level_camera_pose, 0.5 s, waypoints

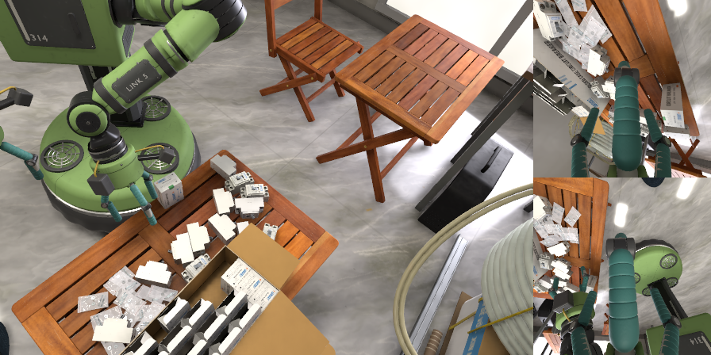R -383 551 347, 0 100 0, -100 0 -6, 102. L -182 689 369, 29 91 -31, -62 42 66, 86. Camera 1302, 9 82 56, 99 -11 0
R404638337500600500400500494102 L454672342529591469438542566086

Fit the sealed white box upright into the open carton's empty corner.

R404638337500600500400500495102 L466672365528590467442543569086
